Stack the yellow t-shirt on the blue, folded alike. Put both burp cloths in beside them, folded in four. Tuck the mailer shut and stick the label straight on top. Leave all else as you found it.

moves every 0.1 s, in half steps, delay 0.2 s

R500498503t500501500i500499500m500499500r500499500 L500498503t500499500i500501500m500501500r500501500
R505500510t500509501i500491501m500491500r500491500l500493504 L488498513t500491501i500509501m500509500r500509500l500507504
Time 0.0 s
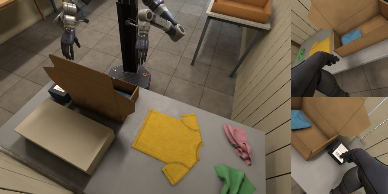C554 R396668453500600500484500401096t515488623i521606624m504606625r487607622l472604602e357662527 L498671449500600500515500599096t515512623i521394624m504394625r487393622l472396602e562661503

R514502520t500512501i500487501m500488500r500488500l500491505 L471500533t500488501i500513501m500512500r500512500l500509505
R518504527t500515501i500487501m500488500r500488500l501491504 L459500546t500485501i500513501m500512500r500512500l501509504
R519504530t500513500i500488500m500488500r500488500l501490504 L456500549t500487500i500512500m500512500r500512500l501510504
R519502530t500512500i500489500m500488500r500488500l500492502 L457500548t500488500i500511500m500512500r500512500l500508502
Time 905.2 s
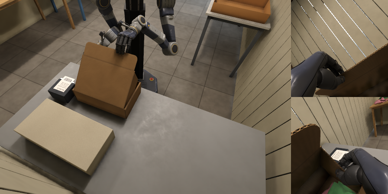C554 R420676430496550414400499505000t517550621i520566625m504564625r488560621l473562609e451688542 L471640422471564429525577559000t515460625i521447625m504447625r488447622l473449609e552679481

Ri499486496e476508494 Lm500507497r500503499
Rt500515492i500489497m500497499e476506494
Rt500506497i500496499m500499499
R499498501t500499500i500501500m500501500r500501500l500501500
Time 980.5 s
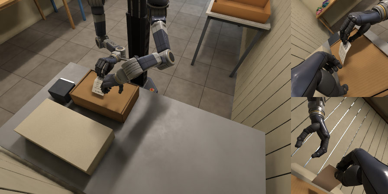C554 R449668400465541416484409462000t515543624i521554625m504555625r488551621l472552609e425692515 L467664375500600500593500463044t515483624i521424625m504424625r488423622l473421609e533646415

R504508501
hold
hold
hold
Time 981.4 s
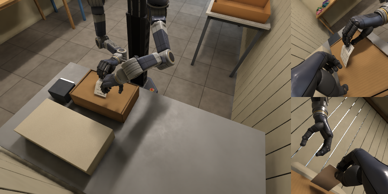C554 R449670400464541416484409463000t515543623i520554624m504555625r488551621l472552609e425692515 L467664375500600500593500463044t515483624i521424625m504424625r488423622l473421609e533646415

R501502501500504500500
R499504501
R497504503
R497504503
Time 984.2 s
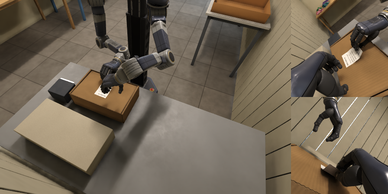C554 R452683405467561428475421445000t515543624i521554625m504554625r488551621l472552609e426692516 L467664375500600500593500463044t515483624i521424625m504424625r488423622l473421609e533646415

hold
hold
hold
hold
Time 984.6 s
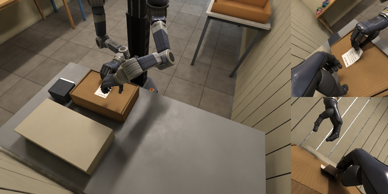C554 R452683405467561428475421445000t515543624i521554625m504554625r488551621l472552609e426692516 L467664375500600500593500463044t515483624i521424625m504424625r488423622l473421609e533646415

R497500503
hold
R497498503
hold
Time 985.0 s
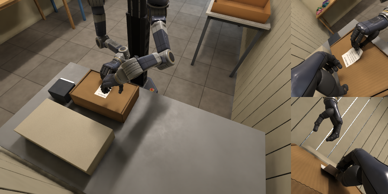C554 R452683405467561428475421445000t515543624i521554625m504554625r488551621l472552609e426692516 L467664375500600500593500463044t515483624i521424625m504424625r488423622l473421609e533646415

hold
L481510512500502500500r500502500l500502500
L462522522t500495500i500502500m500501500
L453528525499502499500t500498500m500502500
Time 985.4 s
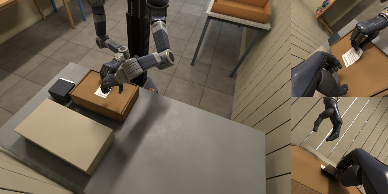C554 R451683405467561428475421445000t515543624i521554625m504554625r488551621l472552609e426692516 L466665375500600500593500463044t515483624i521424625m504424625r488423622l473422609e532647415

L455526524499502499500t500496500i500502500
L457526524499504499500t500501500i500499500m500501500
L457526524i500501500
L456526525
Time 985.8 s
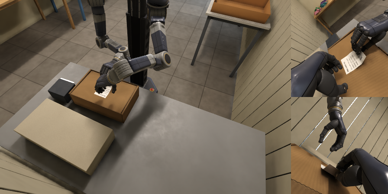C554 R451683405467561428475421445000t515543624i521554625m504554625r488551621l472552609e426692516 L455672381501600499592499461039t515480624i521425625m504426625r488425622l473423609e527650416

L459526522499502499500i500501500
L470524516
L481524512
L488524511
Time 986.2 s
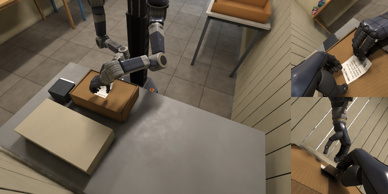C554 R451683405467561428475421445000t515543624i521554625m504554625r488551621l472552609e426692516 L447678384502600499592498460040t515481624i521426625m504426625r488425622l473423609e523653417

L488522511
L486522509e497506503
L486522509e497504503
L492512506
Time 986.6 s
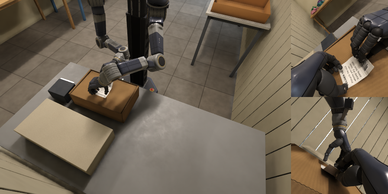C554 R451683405467561428475421445000t515543624i521554625m504554625r488551621l472552609e426692516 L444683386502600499592498460040t515481624i521426625m504426625r488425622l473423609e522655419

hold
hold
hold
hold
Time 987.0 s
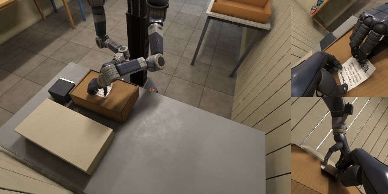C554 R451683405467561428475421445000t515543624i521554625m504554625r488551621l472552609e426692516 L444685386502600499592498460040t515481624i521426625m504426625r488425622l473423609e521656419

L500498503
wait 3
L500500503
Rt500508497m500495497 L500502503
L500504503
L500504503
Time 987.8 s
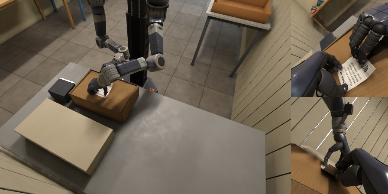C554 R451683405467561428475421445000t515543624i521554625m504554625r488551621l472552609e426692516 L444685386502600499592498460040t515481624i521426625m504426625r488425622l473423609e522656419

L500504503
hold
L499502501
L499504501
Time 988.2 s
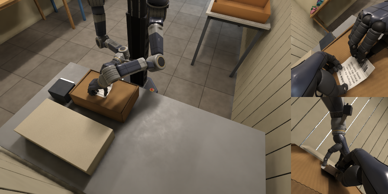C554 R451683405467561428475421445000t515543624i521553625m504554625r488551621l472552609e426692516 L444686386502600499592498460040t515481624i521426625m504426625r488425622l473423609e522657419

L500506503
hold
L501508501501500499500
L501510501i500499500
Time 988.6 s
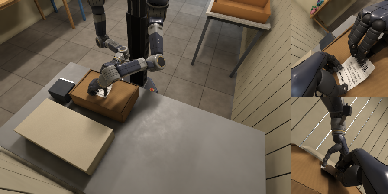C554 R451683405467561428475421445000t515543624i521553625m504554625r488551621l472552609e426692516 L444686387501600499592499460039t515481624i521426625m504427625r488425622l473423609e522657420

L499500501500500500500m500498501
L500498503
hold
L500500503m500498501
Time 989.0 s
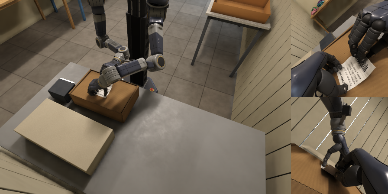C554 R451683405467561428475421445000t515542624i521553625m504554625r488551621l472552609e426692516 L444686386500600499592499460040t515481624i521426625m504426625r488425622l473423609e522657420

hold
Ri500493497m500497498
L500500503500500497500
hold
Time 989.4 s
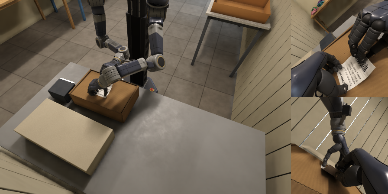C554 R451683405467561428475421445000t515543624i521553625m503554624r488551621l472552609e426692516 L444686386501600499592499460040t515481624i521426625m504426625r488425622l473423609e522657420

L500502503500500497500
L500504503500500497500
L500506503500500497500
L500506503498500496500
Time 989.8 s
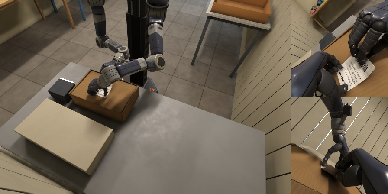C554 R451683405467561428475421445000t515543624i521553625m503554624r488551621l472552609e426692516 L443686387502600499592498460040t515481624i521426625m504426625r488425622l473423609e521656419

L501508501500500494500m499497502
hold
L501508501
Lm500497502
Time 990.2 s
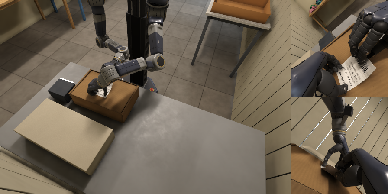C554 R451683405467561428475421445000t515543624i521553625m503554624r488551621l472552609e426692516 L443686387503600499592496460040t515481624i521426625m504426625r488425622l473423609e521656419

hold
hold
Rt500505498i500496498m501498499 Lm500496502
Rt500501500i500499500m500499500
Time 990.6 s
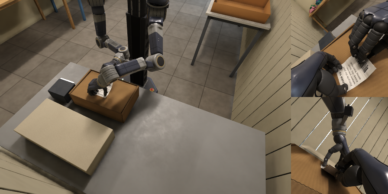C554 R451683405467561428475421445000t515543624i521553624m503554624r488551621l472552609e426692516 L443686387503600499592497460040t515481624i521426625m504426625r488425622l473423609e521656419

Rt500499500i500501500m500501500r500501500l500501500
Rt500497500i500502500m499503500r500503500l500503500
Rt500496500i500504500m500504500r500505500l500505500 Lm501496503
Rt500492500i500507500m500507500r500508500l500508500
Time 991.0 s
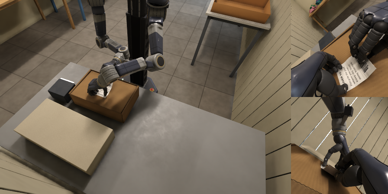C554 R451682405467561428475421445000t515541624i521555625m503555624r488552621l472553609e426692516 L443686387503600499592497460040t515481624i521426625m504426625r488425622l473423609e521656419

Rt500490500r500509500l500507500 Lm501495503
Rt500490501i500504501m500504501r500507500l500508500
Rt500492501i500502501 Lm500495502
Rt500495500
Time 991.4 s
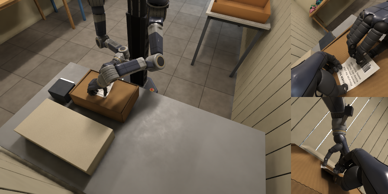C554 R451683405467561428475421445018t515529624i521562625m503563625r488563621l472564609e426692516 L443686386503600499592497460040t515481624i521426625m505426625r488425622l473423609e521656419

Ri500501500m501500500 Lm500494502
R500498503t500499500m501500500
Lm499494502
Rt500501500
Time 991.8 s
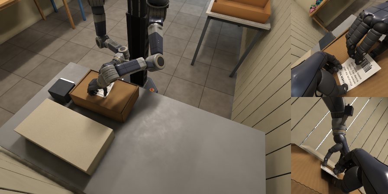C554 R451682405467561428475421445022t515526624i521563625m504563625r488563621l472566609e426692516 L443686386503600499592497460040t515481624i521426625m504426625r488425622l473423609e521656419

R500498503t500502500
Rt500502500
R500498503t500503500
R502496507
R505494512
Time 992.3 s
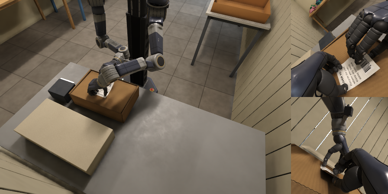C554 R451682405467561428475421445020t515528624i521563625m504563625r488563621l472566609e426692516 L444686387503600499592497460040t515481624i521426625m504426625r488425622l473423609e521656419

R505492515
R504490514 Lm500494502
R505492512
R506492514
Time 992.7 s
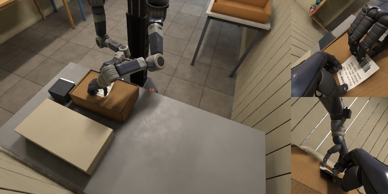C554 R452681408467561428475421445018t515530624i521563625m504563625r488563621l472566609e426692517 L444686387503600499592497460040t515481624i521426625m504426625r488425622l473423609e521656419

R506492514
R506490514
R507488517
R507484519
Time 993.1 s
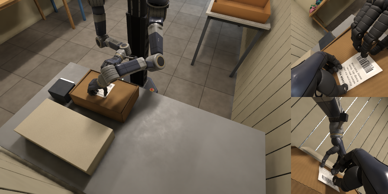C554 R454679410467561428475421445018t515530624i521563625m504563625r488563621l472566609e426692518 L444686387503600499592497460040t515481624i521426625m504426625r488425622l473423609e521656419

R508482521
R508484521
R507484519
R507486517
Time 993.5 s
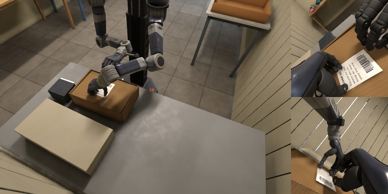C554 R456675415467561428475421445018t515530624i521563625m504563625r488563621l472566609e426692518 L444686387503600499592497460040t515481624i521426625m504426625r488425622l473423609e521656419

R505492510
Lm501493503
hold
hold
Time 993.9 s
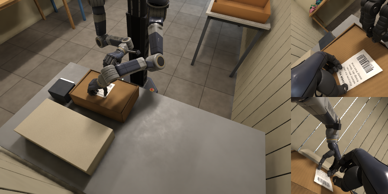C554 R457673417467561428475421445018t515530624i521563625m504563625r488563621l472566609e426692518 L444686386503600499592497460040t515481624i521426625m504426625r488425622l473423609e521656419

hold
hold
hold
R500498500 Lm500493502
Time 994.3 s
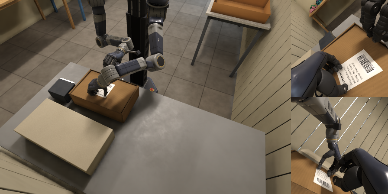C554 R457674417467561428475421445018t515530624i521563625m504563625r488563621l472566609e426692518 L444686386503600499592497460040t515481624i521426625m505426625r488425622l473423609e521656419

hold
Lm499493502
R499500501
Rt500498500i500502500m500503500r500503501l501503500
R479500508504500498500t500489500i500511500m500511500r500511500l500511500
R458500516508498497500t500481500i500519500m500514500r500518500l500516500
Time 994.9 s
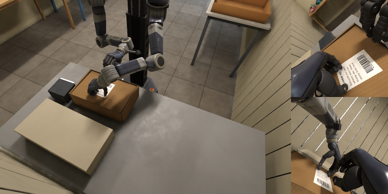C554 R457673417467561428475421445019t515530624i521564625m504564625r488564621l472566609e426692518 L444686387503600499592497460040t515481624i521426625m504425625r488425622l473423609e521656419

R447500523510498495500t500482500i500517500m500515500r500514500l500517500
R446500524510498495500t500489500m500512500r500511500
R447500523510498495500m500507500 Lm500494503
R449500521510500495500
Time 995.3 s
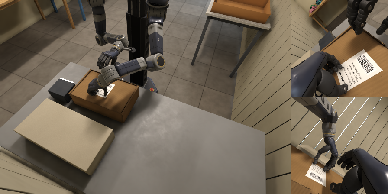C554 R447674421470567432473426439057t515510625i521583626m504582626r488582622l472586609e423693528 L444686387503600499592497460040t515481624i521426625m504425625r488425622l473423609e521656419

R454504518510500495500
R465510512511498494500
R469512510511498494500
R469514510512498495500
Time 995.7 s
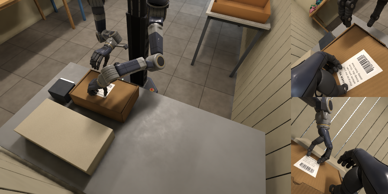C554 R437676425474574438471433432060t515509625i521584626m504584625r488585621l472587609e422692535 L443686387503600499592497460040t515481624i521426625m504426625r488425622l473423609e521656419

R469514507512500495500
R471514509512500495500
R479518505508500497500 Lm500493502
R493522502
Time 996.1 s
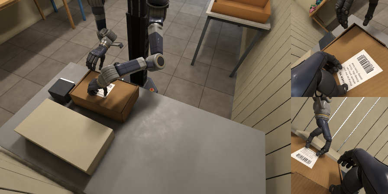C554 R431679427477580445469440426060t515509625i521584626m504584625r488585621l472587609e423692539 L443686387503600499592497460040t515481624i521426625m504426625r488425622l473423609e521656419

R499524501
R500526500
R499526499 Lm500493502
R500524500
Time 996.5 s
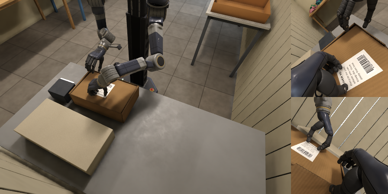C554 R430685427477581446469441425060t515509625i521584626m504584625r488585621l472587609e423691542 L444686387503600499592497460040t515481624i521426625m504426625r488425622l473423609e521656419

R500524500
R500524500
R500516500
Lm500493503
